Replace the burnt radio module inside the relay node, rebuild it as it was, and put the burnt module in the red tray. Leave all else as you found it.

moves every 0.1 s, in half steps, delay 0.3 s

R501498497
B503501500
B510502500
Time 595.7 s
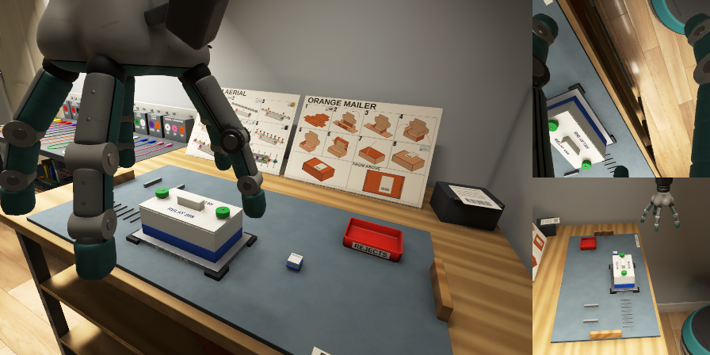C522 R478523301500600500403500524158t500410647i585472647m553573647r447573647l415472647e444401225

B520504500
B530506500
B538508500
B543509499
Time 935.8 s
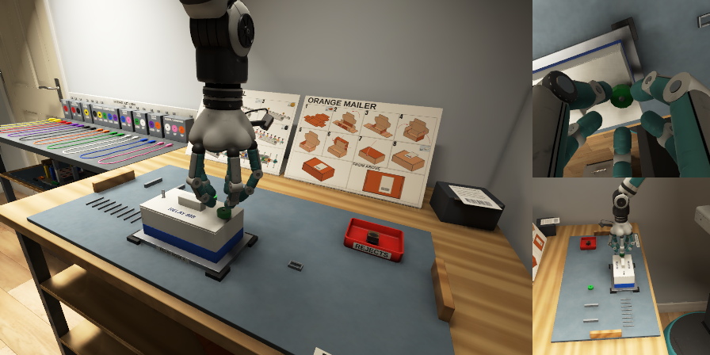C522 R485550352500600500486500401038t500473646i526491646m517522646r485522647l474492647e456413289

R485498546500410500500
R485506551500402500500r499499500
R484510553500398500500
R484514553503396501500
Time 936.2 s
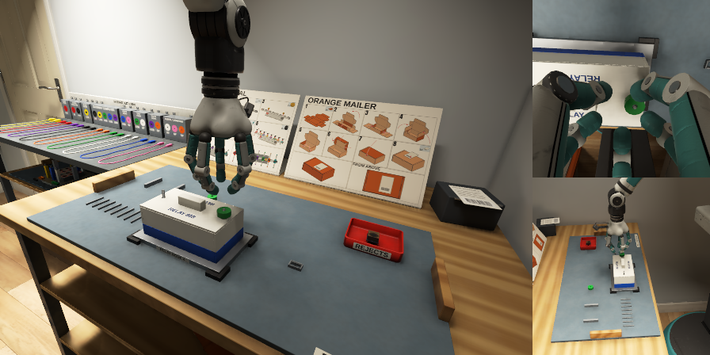C522 R482547360500600500531500405038t500473646i526491646m516522647r485522647l474492647e454414291

R483516551503398501500
R483518551500398500500
R484520553500396500500
R484524553502396499500
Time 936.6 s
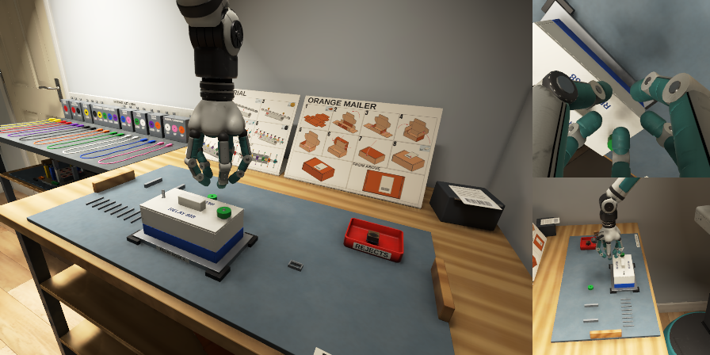C522 R479550372500600500589500454038t500473646i526491646m516522647r484522647l474492647e454420298

R484526553503398501500
R484528553501398502500
R484530553500398500500
R485532551502400499500
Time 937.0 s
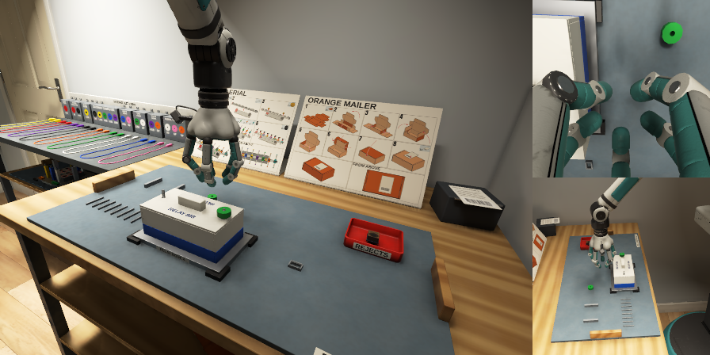C522 R475556384500600500595500530038t500473646i526491646m516522647r484522647l474492647e453428306

R486530548502402499500
R488528541502416499500
R491524533500434500500
R495520521501458502500
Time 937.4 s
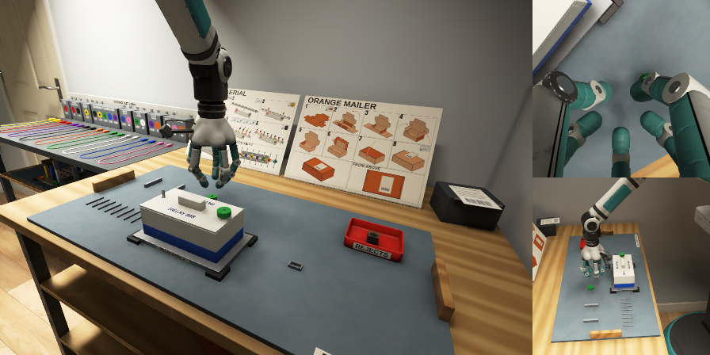C522 R471563396500600500548500588038t500473646i526491646m516522647r484522647l474492647e452439315

R497516510503478501500
R498510501502492499500
R499508498
R501504497500500500500
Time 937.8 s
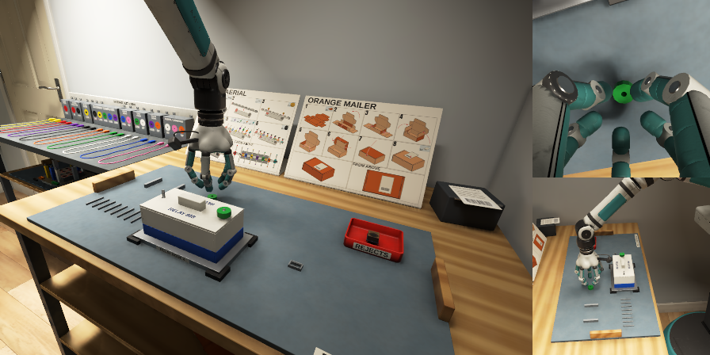C522 R469568403500600500507500600038t500473646i526491646m516522647r484522647l474492647e451448320

hold
hold
hold
R499508498
